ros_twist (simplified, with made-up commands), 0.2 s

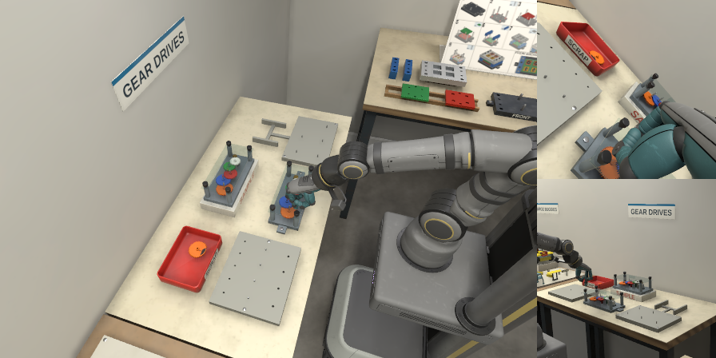R 412 75 94, 1 0 -100, 100 1 1, 0, tips 24 42 70, 14 44 106, 5 37 66. Base. Camera 317 586 791, 21 -62 -75, -95 -31 -1

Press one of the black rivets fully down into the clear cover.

twist: {linear: {x: 0.000, y: 0.000, z: 0.000}, angular: {x: 0.00, y: 0.00, z: 0.00}}
gripper: {position: 0.000}
thumb: {thumb_x: 0.002, thumb_y: -0.006, thumb_z: 0.005}
index: {index_x: 0.000, index_y: 0.000, index_z: 0.000}
middle: {middle_x: 0.004, middle_y: 0.000, middle_z: -0.008}
cmd_vel: {linear: {x: 0.000, y: 0.000}, angular: {z: 0.00}}
